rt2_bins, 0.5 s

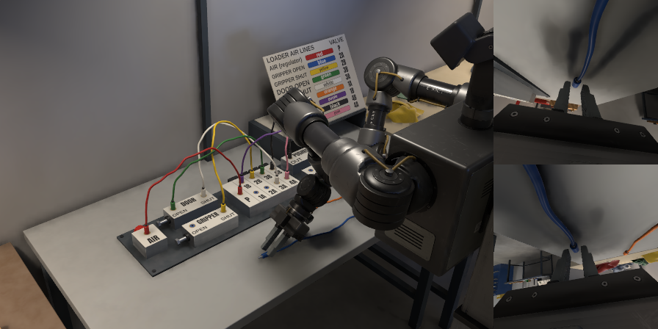R 357 -304 24, -9 -70 -70, 99 -13 1, 21. L 427 231 25, 9 70 -71, -99 13 0, 21. Base. Camera -410 987 1002, 66 -53 -53, -63 -78 0

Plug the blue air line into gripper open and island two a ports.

0 128 128 121 128 128 128 206 128 128 121 128 128 127 206 128 128 128
